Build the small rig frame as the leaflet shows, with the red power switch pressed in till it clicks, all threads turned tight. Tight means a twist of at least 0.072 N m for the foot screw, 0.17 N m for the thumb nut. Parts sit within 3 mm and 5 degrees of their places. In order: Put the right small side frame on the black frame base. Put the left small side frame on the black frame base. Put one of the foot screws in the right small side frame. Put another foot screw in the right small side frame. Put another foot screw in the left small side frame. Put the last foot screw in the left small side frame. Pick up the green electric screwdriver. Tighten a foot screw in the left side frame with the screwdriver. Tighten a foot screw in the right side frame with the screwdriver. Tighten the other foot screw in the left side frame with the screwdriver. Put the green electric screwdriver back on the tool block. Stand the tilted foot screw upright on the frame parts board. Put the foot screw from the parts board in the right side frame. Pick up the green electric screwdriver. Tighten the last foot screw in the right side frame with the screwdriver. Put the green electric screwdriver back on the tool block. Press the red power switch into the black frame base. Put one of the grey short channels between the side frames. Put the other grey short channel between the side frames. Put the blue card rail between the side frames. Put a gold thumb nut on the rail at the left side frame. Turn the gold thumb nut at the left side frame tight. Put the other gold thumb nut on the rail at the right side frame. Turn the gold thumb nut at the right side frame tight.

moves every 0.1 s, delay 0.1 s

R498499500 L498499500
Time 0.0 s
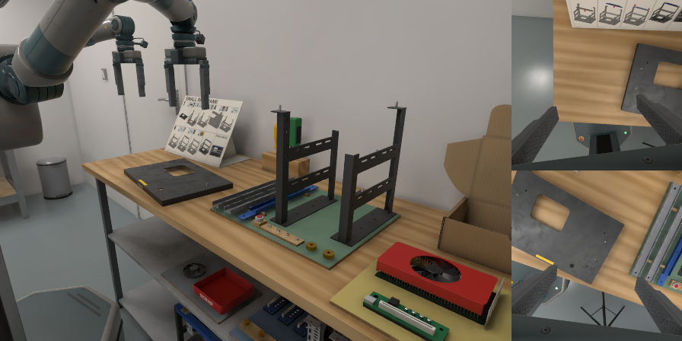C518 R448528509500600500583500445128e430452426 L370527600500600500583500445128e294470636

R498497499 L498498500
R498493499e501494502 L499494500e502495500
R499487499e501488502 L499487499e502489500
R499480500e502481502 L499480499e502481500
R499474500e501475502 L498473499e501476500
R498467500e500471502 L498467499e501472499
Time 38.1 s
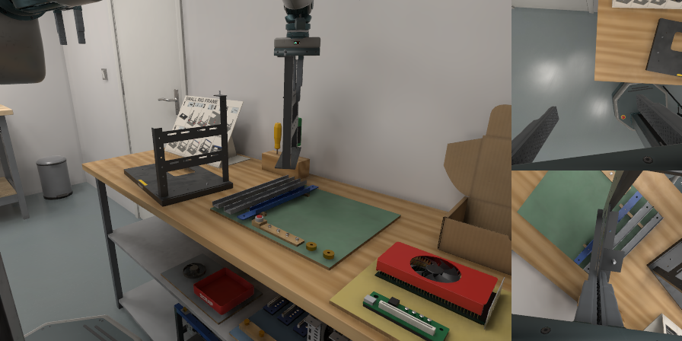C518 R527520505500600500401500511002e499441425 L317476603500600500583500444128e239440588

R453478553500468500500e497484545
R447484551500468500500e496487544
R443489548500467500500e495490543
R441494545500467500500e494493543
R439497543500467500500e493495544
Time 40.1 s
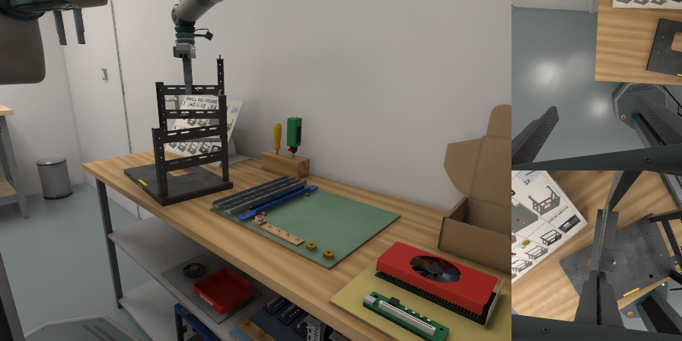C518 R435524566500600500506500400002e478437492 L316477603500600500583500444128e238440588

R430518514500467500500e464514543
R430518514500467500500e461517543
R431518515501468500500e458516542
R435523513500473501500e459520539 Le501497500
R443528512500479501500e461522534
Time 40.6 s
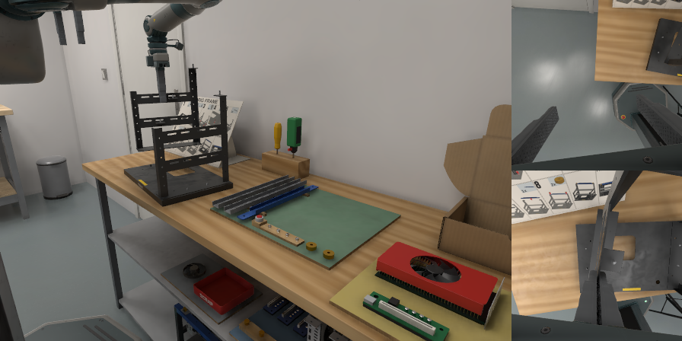C518 R408532572500600500548500413002e464443509 L316477603500600500583500444128e239440588

R460536507500487500500
R476540503
R490531500
hold
hold
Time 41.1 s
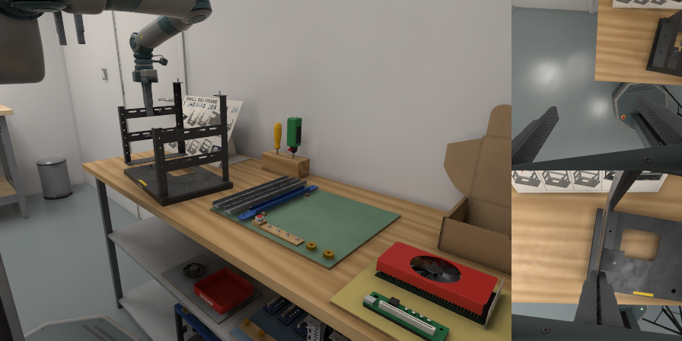C518 R395546575500600500561500421002e453453518 L316477603500600500583500444128e239439588

hold
hold
hold
hold
R501499498
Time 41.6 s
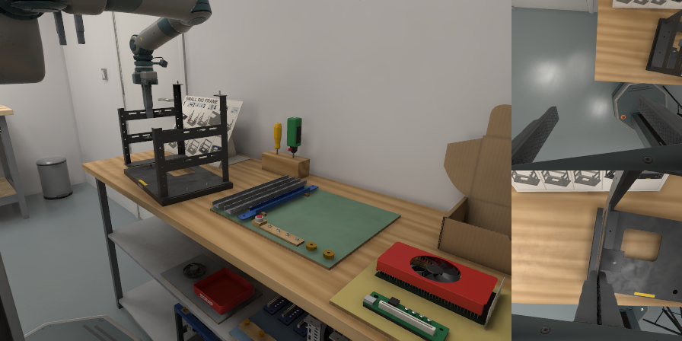C518 R395546576500600500561500421002e453453518 L316477603500600500583500444128e238439588

R502499497
hold
hold
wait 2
R501502499
R502505499
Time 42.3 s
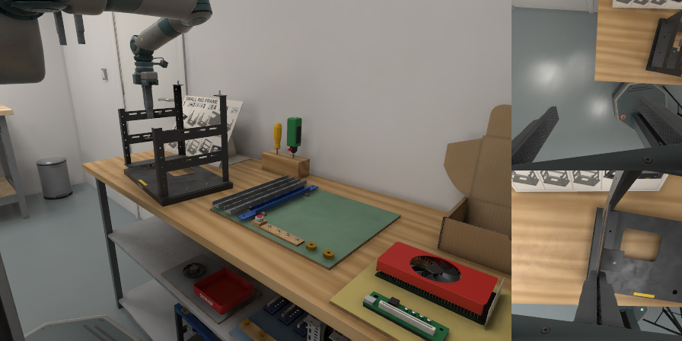C518 R395547575500600500561500421002e453453518 L316477603500600500583500444128e238439588

R502509499
R501509499
R500509499
R500508499
R500505498
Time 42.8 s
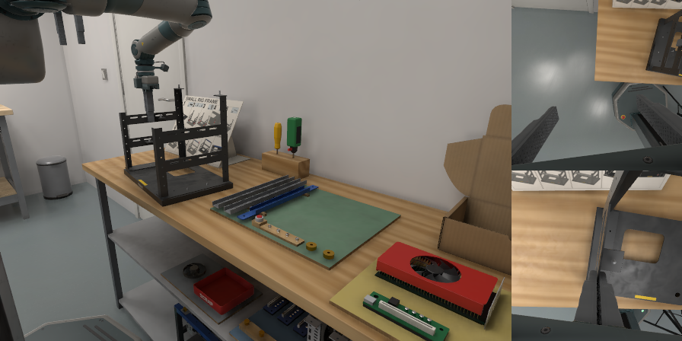C518 R396551575500600500561500421002e453456518 L316477603500600500583500444128e238439588

R500502498
hold
hold
R500502498500500500528
hold
hold
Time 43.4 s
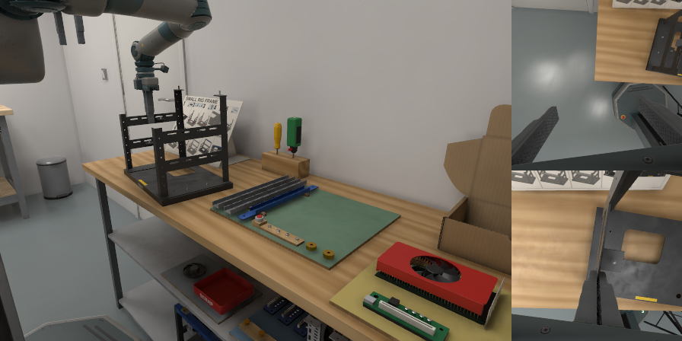C518 R396552575500600500561500421007e453456518 L316477603500600500583500444128e238439588

hold
hold
hold
R501491499500500500488
R501483499
R501474499
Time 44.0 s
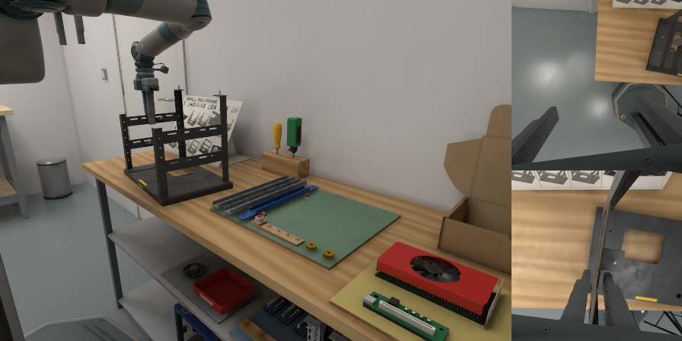C518 R396552575500600500561500421018e453457519 L316477603500600500583500444128e238439588

R502468497
R511466491
R521465483
R534468474
R543472467e538479466
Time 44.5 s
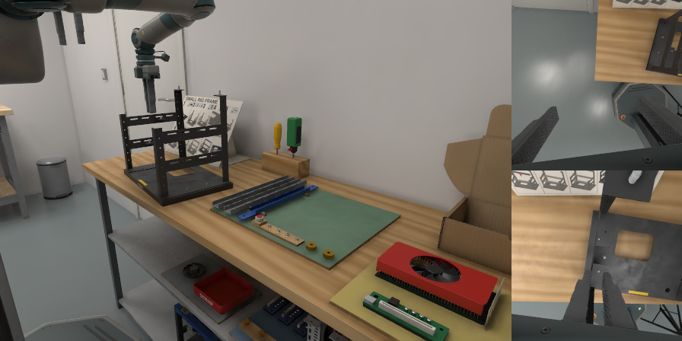C518 R399540573500600500561500421018e456450516 L316477603500600500583500444128e238439588

R548476464e541480460
R549477462
R549478462
R548478463
R543481467
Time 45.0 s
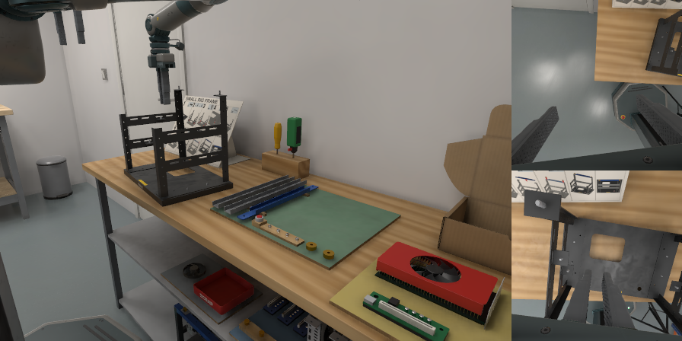C518 R418530560500600500561500421018e472442500 L316477603500600500583500444128e238439588

R535484472
R523489481
R512494489500500500500
hold
hold
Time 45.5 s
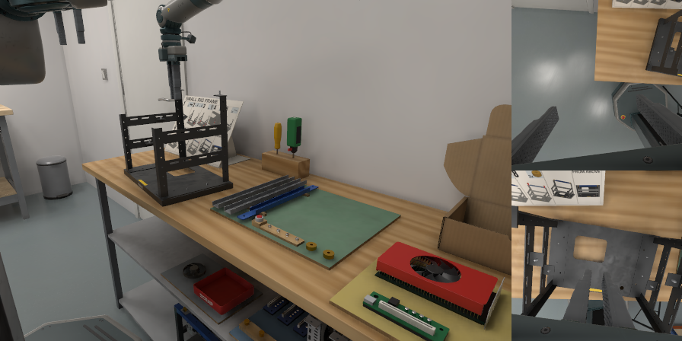C518 R429526551500600500561500421018e481439487 L316476603500600500583500444128e238439588

R501499499
hold
B500500499
B500501490
B500504474
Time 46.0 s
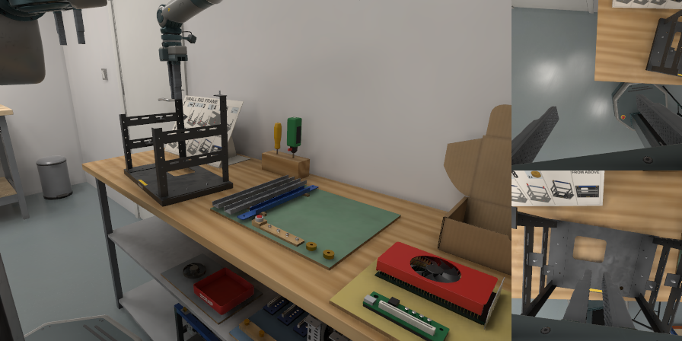C518 R430526550500600500560500420018e482439486 L318477603500600500582500443128e240439589

B501507456
B501508443
B501509437
B501509437
B501508442
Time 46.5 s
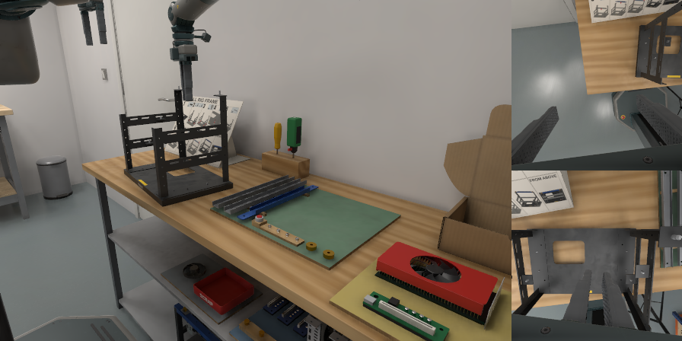C518 R445526532500600500543500410018e483439458 L346477606500600500569500428128e266439608

B500506454
B500504472
hold
hold
hold
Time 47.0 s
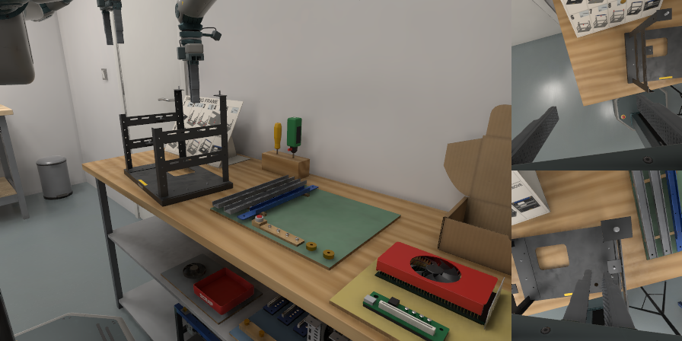C518 R451526523500600500535500406018e482439446 L358476605500600500563500422128e280439614

hold
hold
R507505489501503499500
R515510479501507498500
R525518465501512496500
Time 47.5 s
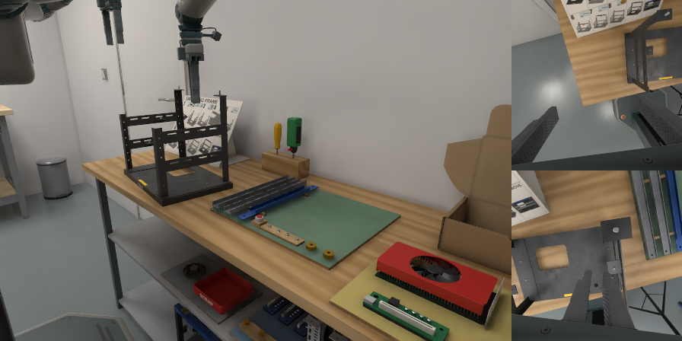C518 R451526522501600500533500406018e482439445 L358477605500600500563500422128e279439614

R534524455502515494500
R539528449502517494500
R541530445501518493500e508514450
R542530445501519493500e506514450
R541531444500519493500e504514451
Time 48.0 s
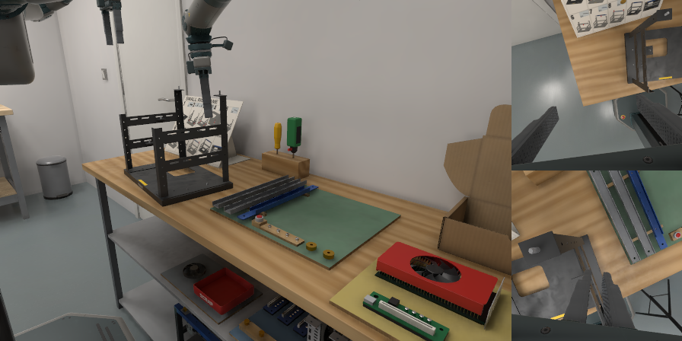C518 R467537503509600501511500401018e486444425 L358476605500600500563500422128e279439614

R541530444500519493500e502516452
R541531444500518493500e500517454
R542530443499518492500
R542530443499519492500
R542530443498519492500
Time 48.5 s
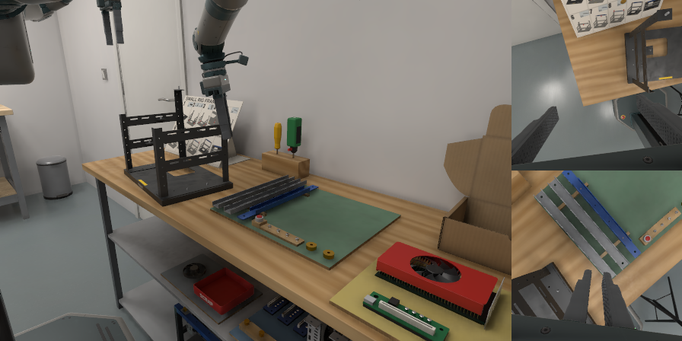C518 R481548484517598498488500401018e487449409 L358477605500600500563500422128e279439614

R542530443498519493500
R541530443498519493500e494515466
R541530443498519493500e494513470
R541530443497519493500
R540530443497519493500
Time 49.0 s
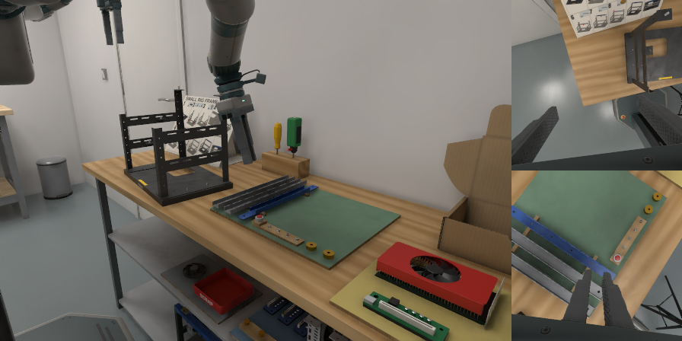C518 R499562460525596489461500408018e484457392 L358477605500600500563500422128e279439614

R540530442497518493500
R540530442496518493500
R540530442496519493500e495514486
R540529443496519494500e497512493
R539530444496518494500
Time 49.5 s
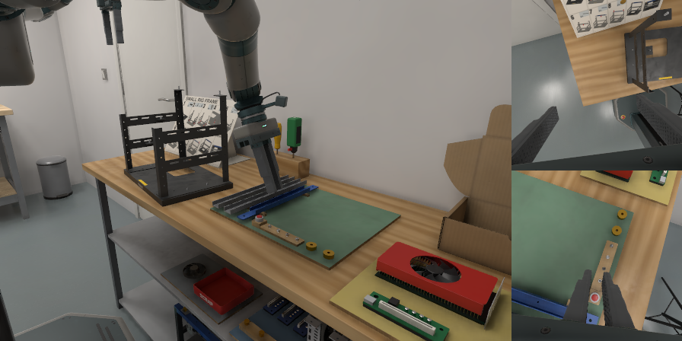C518 R514573440529593479441500419018e482462385 L358476605500600500563500422128e280439614

R536532447496515495500
R528537459497510496500
R519539472
R509530485
Re499513503
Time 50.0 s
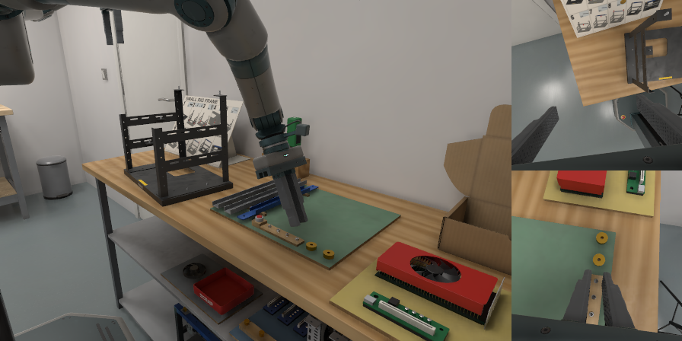C518 R526587423529591470428500430018e481468384 L359476605500600500563500422128e279439614

hold
R499501499
hold
hold
R499504501
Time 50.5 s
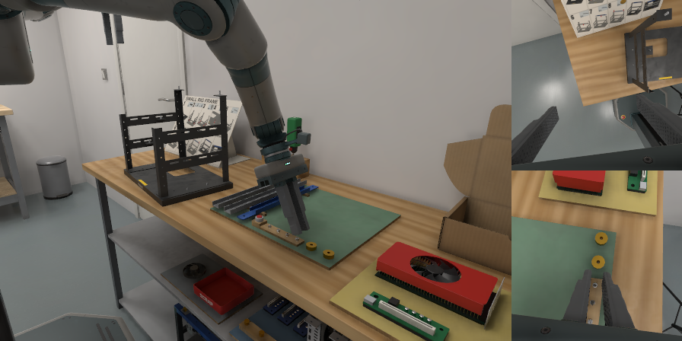C518 R526590422530591470428500430018e481471385 L358476605500600500563500422128e279439614

R498509502
R497513502
R498514501
R499510500
R499506499
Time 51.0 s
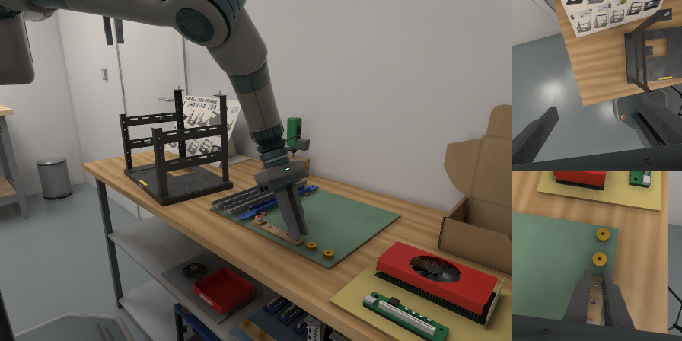C518 R526594423530591470428500430018e481473386 L358476605500600500563500422128e279439614

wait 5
R499499500
hold
hold
R499499500500500500482
hold
hold
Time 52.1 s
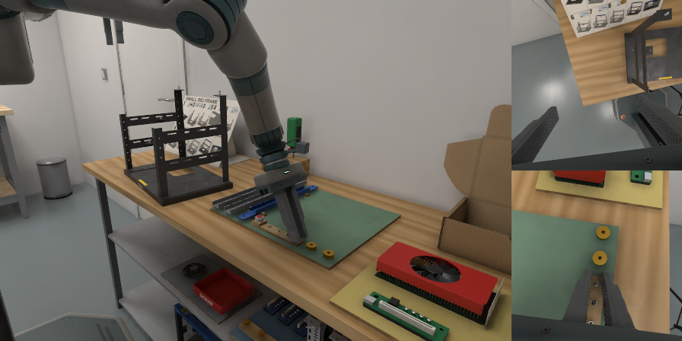C518 R526595423530591470428500430007e481474387 L358476605500600500563500422128e279439614

hold
hold
hold
R499492499
R498484501
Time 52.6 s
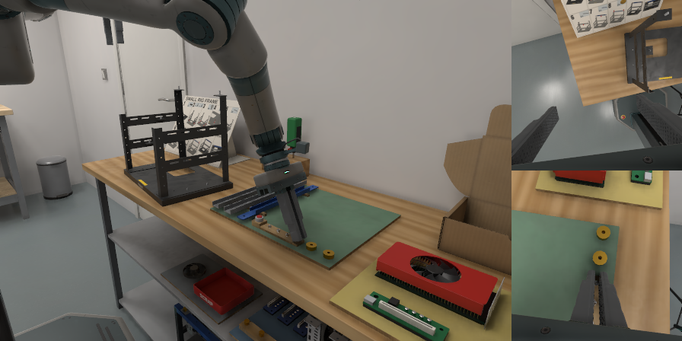C518 R526595423530591470429500430008e481474387 L358476605500600500563500422128e279439614

R493470508
R486459518500501500500
R479452530
R473450540
R470451547500501500500e508480520
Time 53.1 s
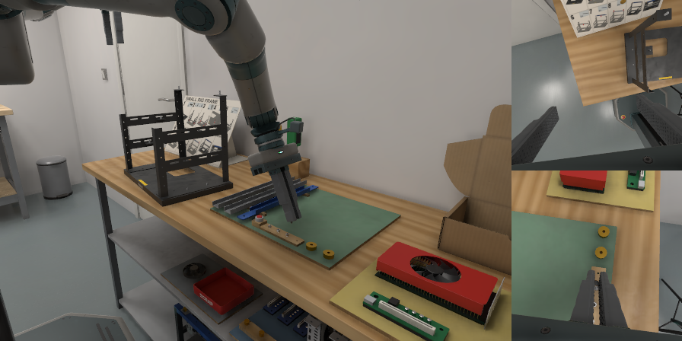C518 R521580430530591470428501431008e481468385 L358476605500600500563500422128e279439614

R468452549e509481526
R466453550499502500500e510480532
R466455550
R465455551
R465456552500501501500
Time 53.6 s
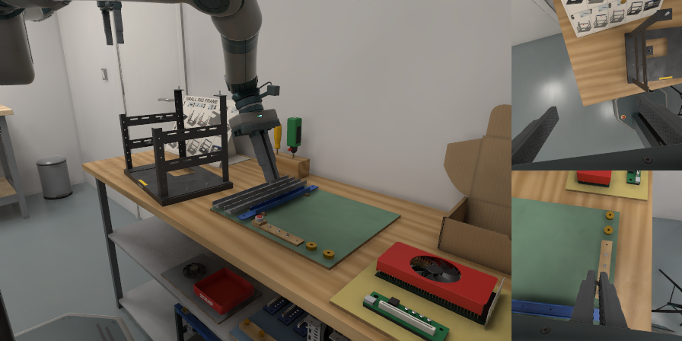C518 R508563450529591469427501432008e485460396 L358476605500600500563500422128e279439614

R465457552500501501500
R465458552
R465458553500501500500e504482552
R465458553500501500500e502480555
R465458553
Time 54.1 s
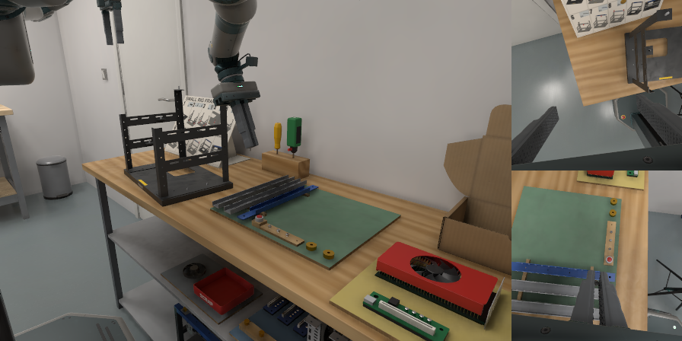C518 R495546471529591469426500433008e487454413 L358476605500600500563500422128e279439614

R465458553500502500500
R464458552
R464458552
R464458552
R465459552500501500500
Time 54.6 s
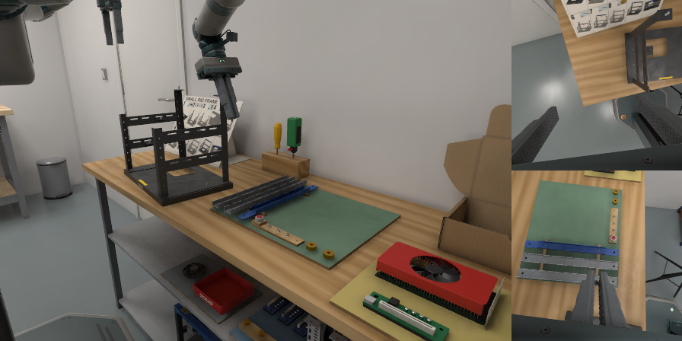C518 R483532490528591469425500434008e486447430 L358477605500600500563500422128e279439614

R465459553e482469559
R465458552500501500500e477462560
R465458552500501500500e474462558
R464458552e470462556
R464458552501501501500e466463555
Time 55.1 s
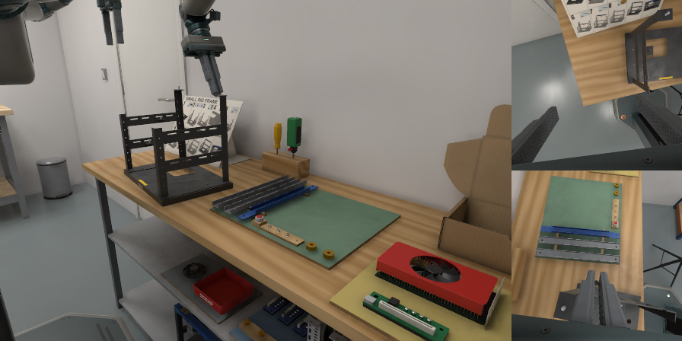C518 R469516511528590468424500435008e479436453 L358477605500600500563500422128e279439614

R465458552501501500500e464467553
R465460553e465480552
R464465553500501500500e465491552
R465482550
R469503544500501500500
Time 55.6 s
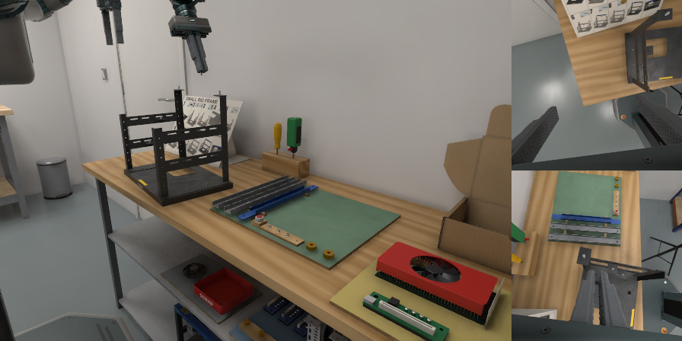C518 R456501532527591467423500436008e466424473 L358476605500600500563500422128e279439614

R480530526
R492551508501501500500
R503564492
R509570483501501500500
R511571479501501500500
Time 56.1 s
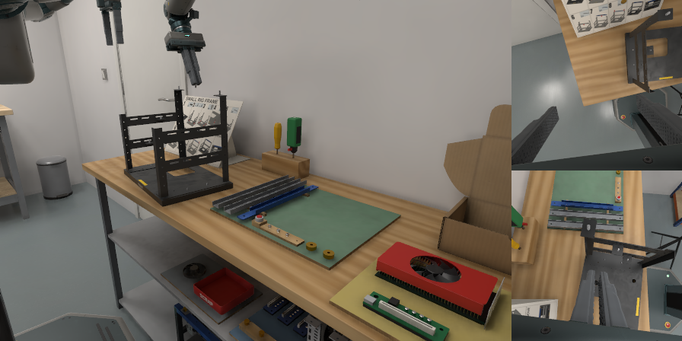C518 R450515540527590467422500437008e460433484 L358477605500600500563500422128e280439614

R511571478501501500500
R511571478
R510571478500501500500
R511572477
R512571477501501500500e507543491
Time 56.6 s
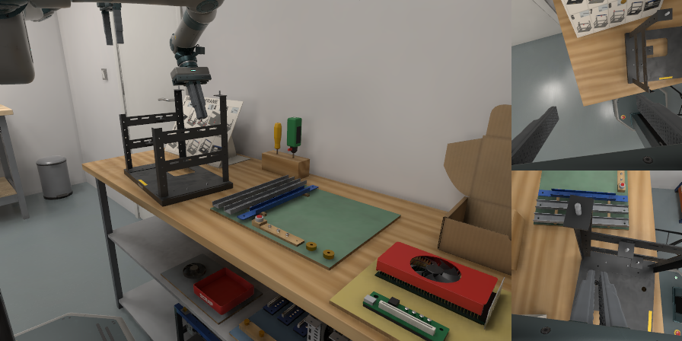C518 R455546532526590466421500438008e467453481 L358477605500600500563500422128e279439614

R512571477501501500500e505542491
R512571477501501500500
R511570478
R510568479
R510562482
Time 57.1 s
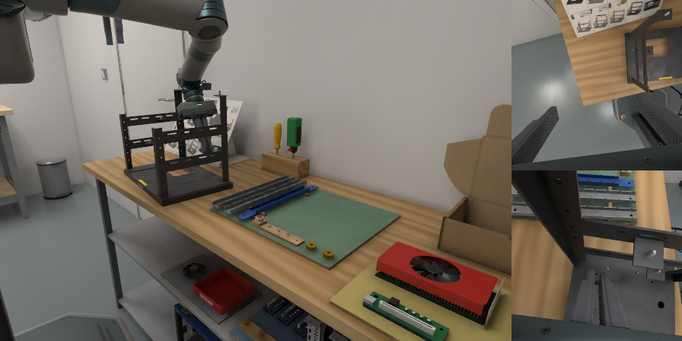C518 R460574523526591466420500439008e468469477 L358477605500600500563500422128e279439614

R508554485
R506537490
R503520494
hold
R500502498
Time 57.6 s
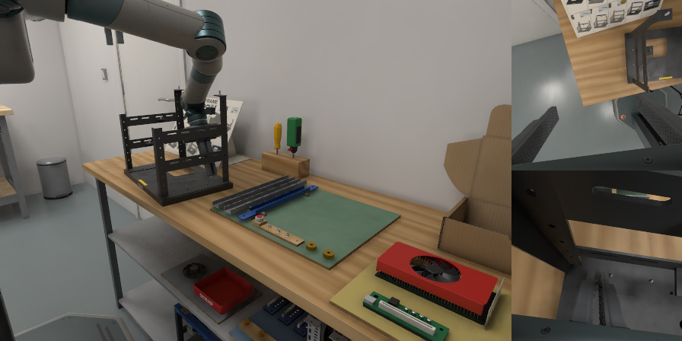C518 R462588520526591466421500439008e467478476 L358477605500600500563500422128e279439614

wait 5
R500499498
hold
hold
R500501497
R501503496
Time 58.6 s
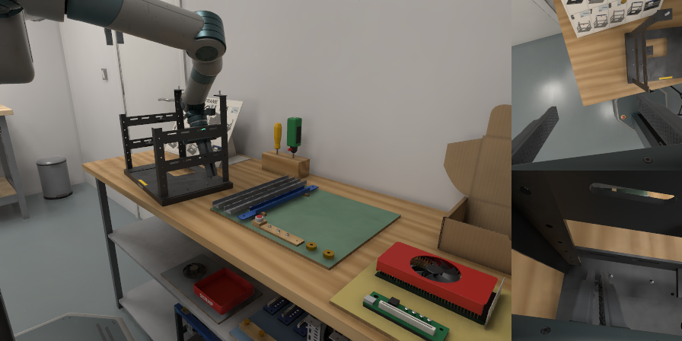C518 R462589520526591467421500439008e467479475 L358477605500600500563500422128e279439614

R500504495
R500504496
R500503498
hold
hold
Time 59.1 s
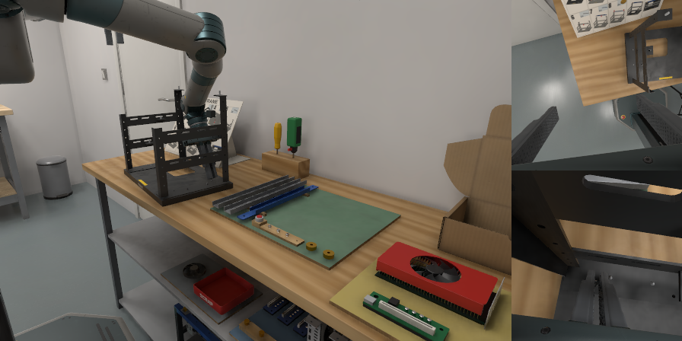C518 R463590519526591467421500439008e467480475 L358477605500600500563500422128e279439614

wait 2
R499500499
R499501499
R499503499
R500504499
R500505499
R500505499
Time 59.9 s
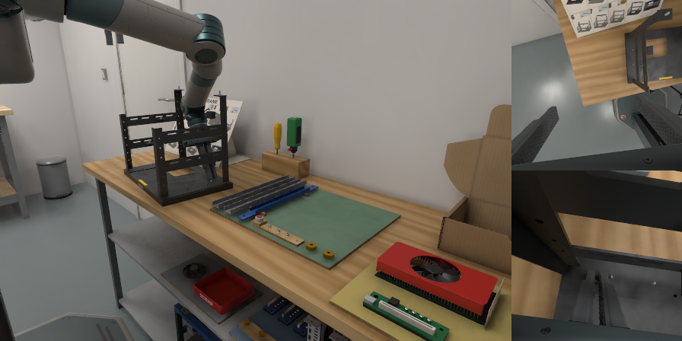C518 R462591519526591466421500439008e467481475 L358477605500600500563500422128e279439614

hold
R500506498
hold
hold
hold
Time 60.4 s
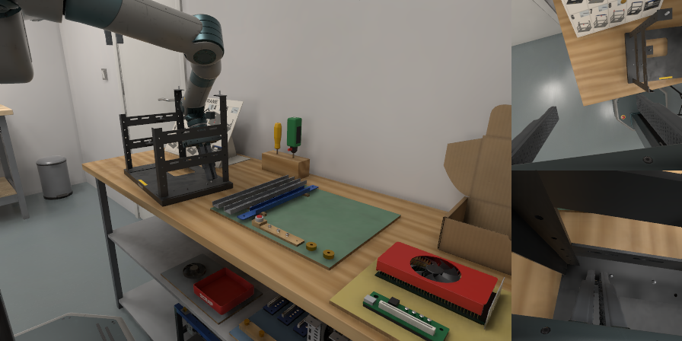C518 R462591519526590466421500439008e466481476 L358476605500600500563500422128e280439614

hold
R501499497
R501494497
R501491497
R500488499
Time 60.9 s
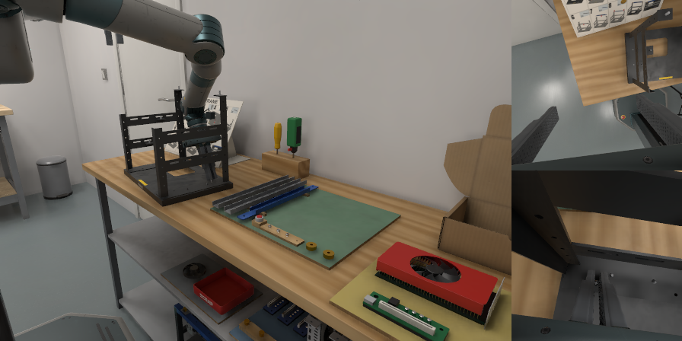C518 R462591519526591467421500439008e467480475 L358477605500600500563500422128e280439614

hold
R498493499
hold
hold
hold
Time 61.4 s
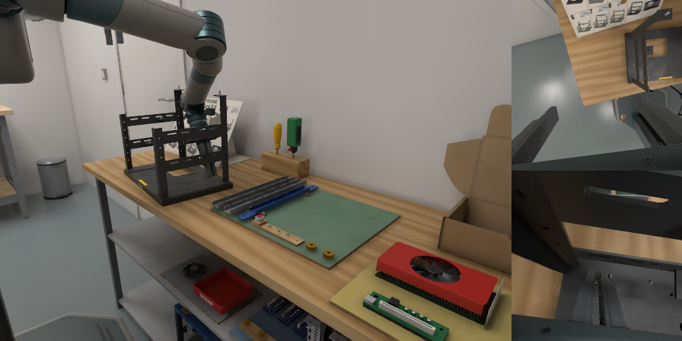C518 R462588519526591467421500439008e467479475 L358476605500600500563500422128e279439614

R501502498
R501504498
R501506498
R500506498
hold
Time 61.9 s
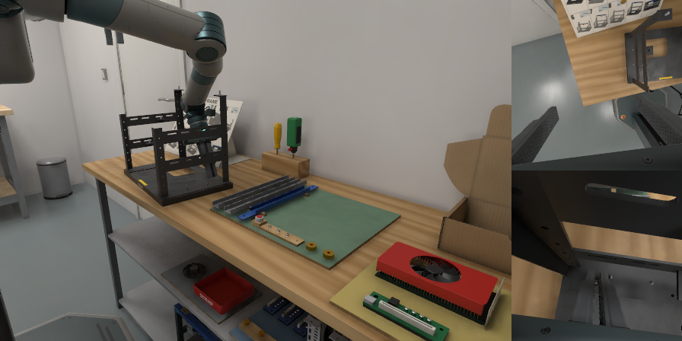C518 R463590519526591466421500439008e467480475 L358477605500600500563500422128e279439614

hold
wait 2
R500500499
R500501499
R500502499
R499503499
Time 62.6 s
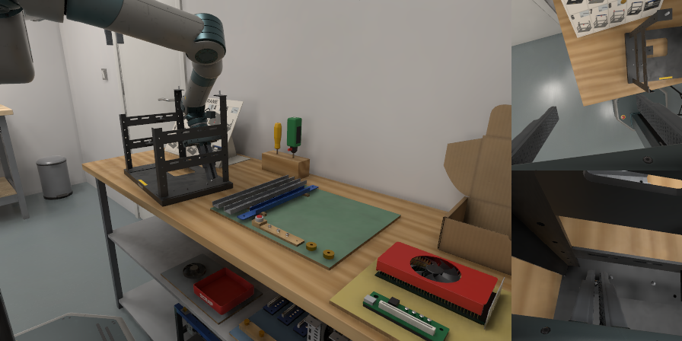C518 R463591519526591467421500439008e467481475 L358477605500600500563500422128e279439614

R499504499
R500505499
hold
hold
hold
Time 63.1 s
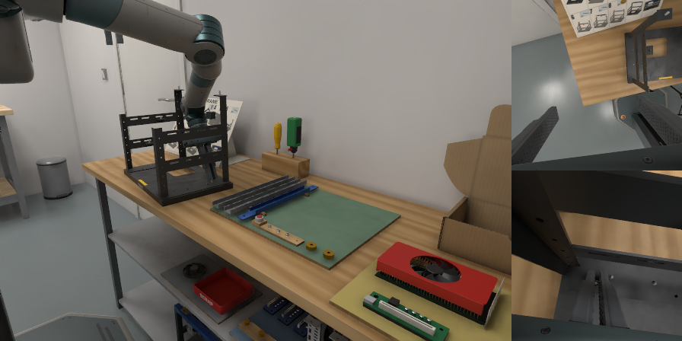C518 R463591519526590466420500439008e466481475 L358476605500600500563500422128e279439614

R500500499
R500495499
R499491499
R499488499
hold
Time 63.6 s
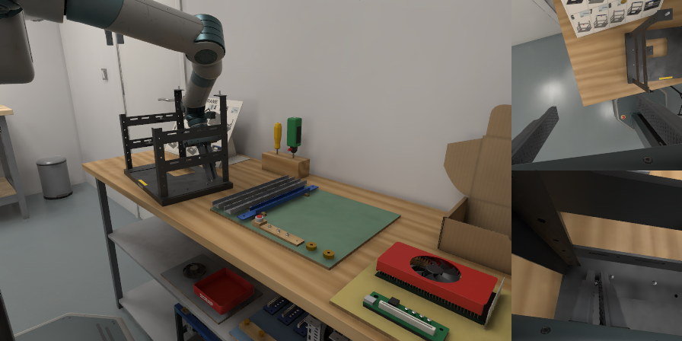C518 R463591519526591467421500439008e467481475 L358477605500600500563500422128e280439614

hold
hold
hold
R500499499
hold
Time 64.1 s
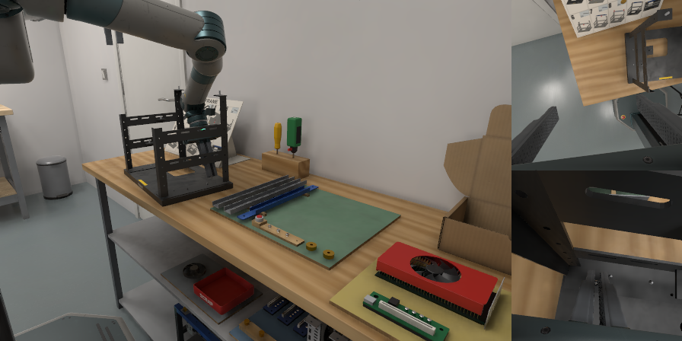C518 R462589519526591467421500439008e467479475 L358476605500600500563500422128e279439614

hold
R500501499
R500503498
R501505498
R501505498
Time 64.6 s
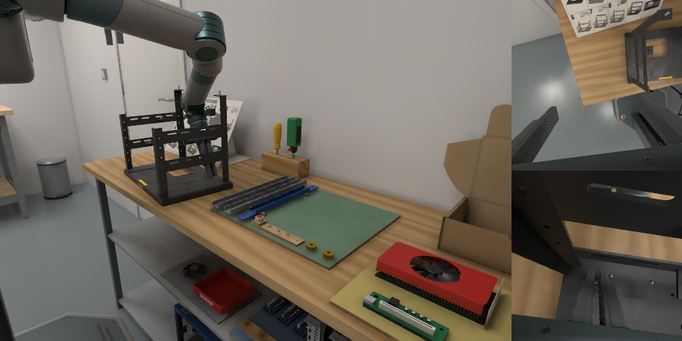C518 R462589519526591467421500439008e467480475 L358477605500600500563500422128e279439614

hold
R500501499
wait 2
R499501499
R499502499
R500503499
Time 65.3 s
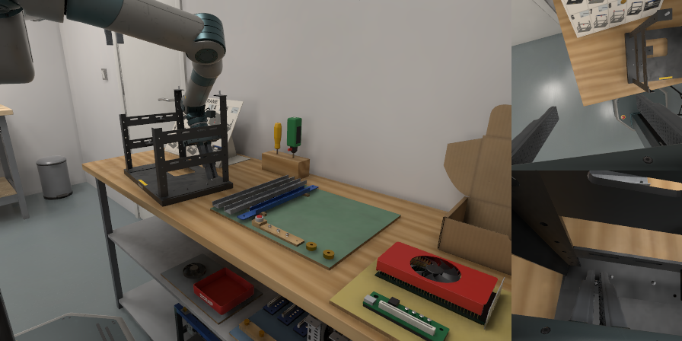C518 R463591519526591467421500439008e467481475 L358477605500600500563500422128e279439614

R500504499
R500505499
R499505499
hold
hold
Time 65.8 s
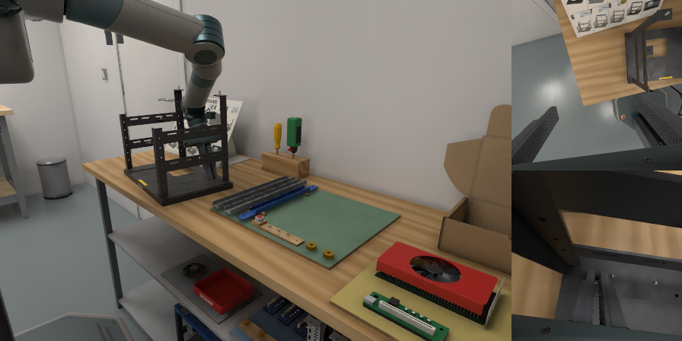C518 R463591519526590466420500439008e466481475 L358476605500600500563500422128e279439614

R500505498
hold
hold
hold
R501502497
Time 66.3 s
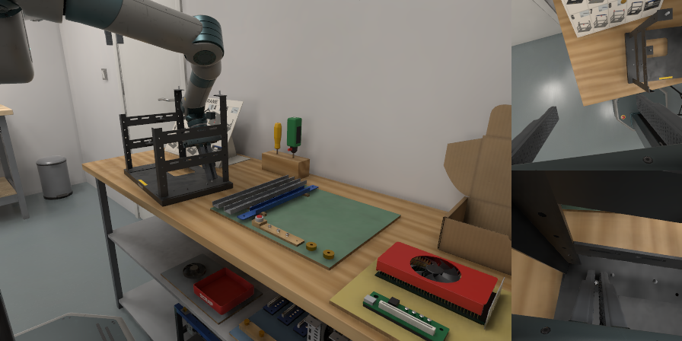C518 R462592520526591466421500439008e466482476 L358477605500600500563500422128e279439614

R502501496
R502500497
hold
R501500498
R500500499
hold
